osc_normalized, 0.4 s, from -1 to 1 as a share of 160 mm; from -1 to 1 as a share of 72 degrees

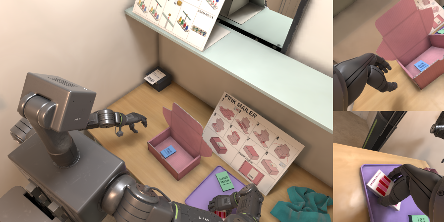R 380 -368 866, 0 0 -100, -49 87 0, 54, tips 13 5 105, 18 72 106, 3 71 105, -11 70 102, -23 70 92. L 469 127 999, 21 -22 -95, -91 32 -27, 36, tips 12 -15 105, 18 -63 105, 3 -64 105, -10 -64 102, -23 -66 91. Base. Camera -95 -419 2052, 53 37 -77, 57 -82 0

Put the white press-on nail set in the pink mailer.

[0.000, 0.000, 0.000, 0.000, 0.000, 0.000, 0.05, 0.001, 0.067, 0.000, 0.000, -0.004, 0.000, 0.000, -0.022, -0.005, -0.003, -0.010, 0.000, -0.001, -0.017, 0.000, 0.000, 0.000, 0.000, 0.000, 0.000, 0.000, 0.12, 0.000, 0.000, 0.000, 0.000, 0.000, 0.000, 0.000, 0.000, 0.000, 0.000, 0.000, 0.000, 0.000, 0.000, 0.000, 0.000, 0.000, 0.000]
